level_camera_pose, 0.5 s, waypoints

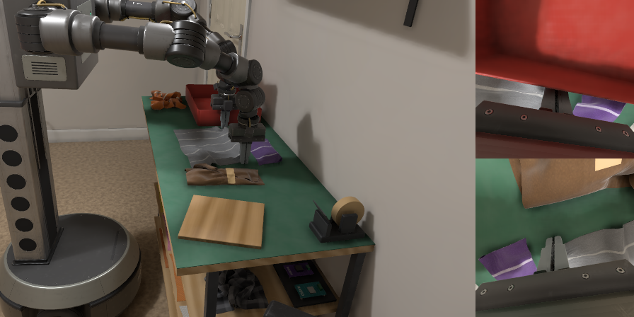R 71 590 1194, 0 100 0, -97 0 -25, 2. L -4 591 1487, 0 100 0, 97 0 25, 2. Base. Camera 608, 4 44 90, 100 -8 0
R518647549500600500403500475002 L499648622500600500597500525002 B500500500

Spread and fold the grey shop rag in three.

R519649549500600500403500475016 L500649622500600500597500525015
